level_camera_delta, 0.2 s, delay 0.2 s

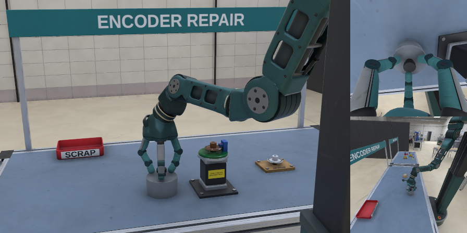R -45 410 993, -1 100 0, 90 0 -45, 43, tips 0 -28 152, 27 16 153, -26 15 152. Base. Camera 476, 0 25 97, 100 1 0

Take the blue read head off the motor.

R500498500500500500501t500498500i499500500m500500500 B500500500
